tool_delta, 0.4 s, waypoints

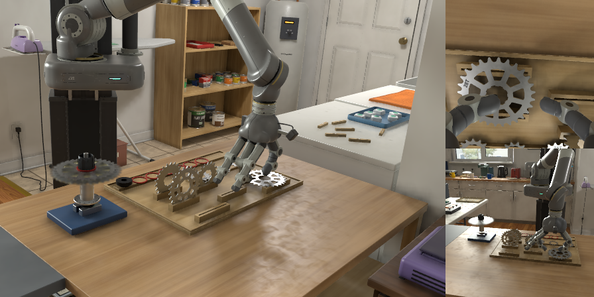R 125 487 1214, 0 100 0, -67 0 -74, 53, tips 0 -39 161, 30 124 157, 0 38 165, -30 125 157. Base. Camera 529, 2 32 95, 100 -7 0

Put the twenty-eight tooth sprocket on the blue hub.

R500479468499500476569t500463515i500499501m500537513 B500500500
